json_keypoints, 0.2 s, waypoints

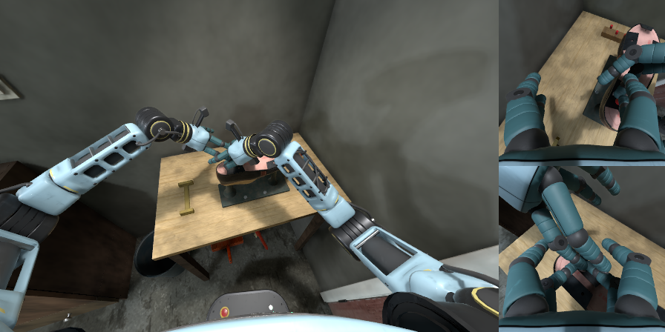R 527 39 204, 47 57 -67, 78 -63 0, 73, tips 19 -53 133, 19 36 133, -19 12 130, -19 -13 130. L 581 65 211, 43 -58 -69, -80 -61 1, 112, tips 19 66 131, 19 -66 131, -19 -66 131, -19 67 131. Base. Head -5 49. Camera 131 -6 598, 66 -5 -75, -8 -100 0
{"right": {"points": [470.8, -29.9, 284.4, 491.1, 68.2, 203.7, 563.0, 9.8, 203.9], "thumb": [18.6, -52.6, 133.2], "index": [18.6, 36.2, 133.3], "middle": [-18.6, 11.9, 130.1], "ring": [-18.6, -12.7, 129.8]}, "left": {"points": [529.4, 133.9, 294.7, 528.6, 24.7, 212.1, 633.4, 104.4, 210.8], "thumb": [18.6, 66.1, 131.2], "index": [18.6, -66.0, 131.2], "middle": [-18.6, -65.8, 131.1], "ring": [-18.6, 67.4, 130.6]}, "base": [0.0, 0.0, 0.000], "head": [-0.082, 0.849]}

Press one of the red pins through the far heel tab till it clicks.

{"right": {"points": [471.1, -29.4, 282.0, 491.5, 68.7, 201.4, 563.2, 10.4, 201.6], "thumb": [18.6, -52.8, 133.2], "index": [18.6, 35.4, 133.6], "middle": [-18.6, 6.6, 127.8], "ring": [-18.6, -7.4, 128.0]}, "left": {"points": [534.2, 135.2, 281.9, 533.7, 26.5, 198.7, 638.6, 106.2, 198.3], "thumb": [18.6, 66.8, 131.4], "index": [18.6, -65.9, 131.3], "middle": [-18.6, -66.4, 131.0], "ring": [-18.6, 65.9, 131.3]}, "base": [0.0, 0.1, 0.000]}
